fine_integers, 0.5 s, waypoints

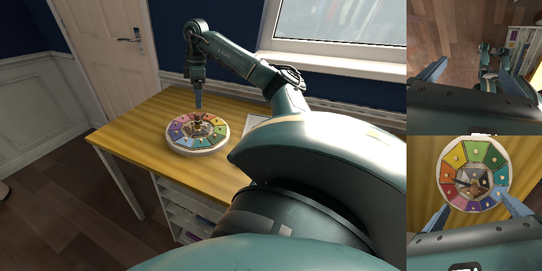R 436 -484 177, 1 1 -100, -71 71 0, 110. L 276 312 423, 0 0 -100, 0 -100 0, 110. Base. Head -52 40. Camera 81 -67 447, 47 -60 -64, -79 -61 0
43558,-48380,17697,-11988,28948,32,11000,27641,31155,42343,-31414,-1,-9,11000,0,0,0,-9092,6987

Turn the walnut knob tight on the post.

43544,-48365,19757,-11989,28971,15,11000,27645,31153,42344,-31416,-3,-12,11000,1,-3,1,-9083,6984
